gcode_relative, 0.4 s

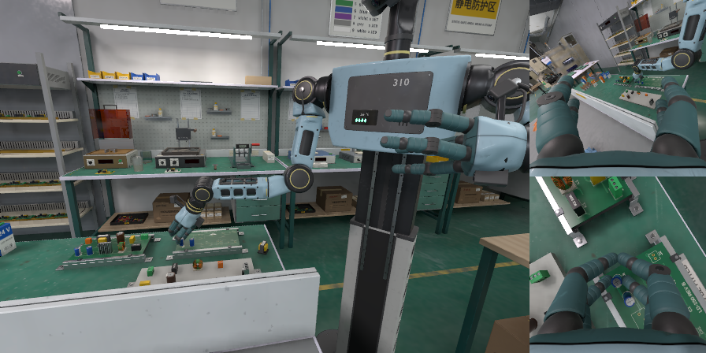R 389 -560 66, 19 -50 -85, -94 -35 0, 0, tips 19 -7 130, 19 7 130, -19 13 131, -19 -15 131. L 404 100 453, 6 -100 -7, -90 -2 -43, 112, tips 19 66 131, 19 -66 131, -19 -66 131, -19 66 131. Base. Camera 826 175 500, -76 -60 -25, -62 78 2

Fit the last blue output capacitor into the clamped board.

T1 G91 G1 X0.0 Y-0.1 Z-1.7
